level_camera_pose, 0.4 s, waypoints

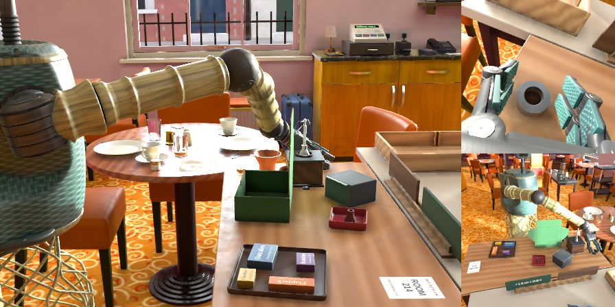R 324 570 1822, 83 55 9, 11 0 -99, 66. Base. Camera 1408, -1 29 96, 100 2 0
R581642706583555509511500401066 B500500500

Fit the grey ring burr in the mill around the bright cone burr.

R581642706583555509511500401038
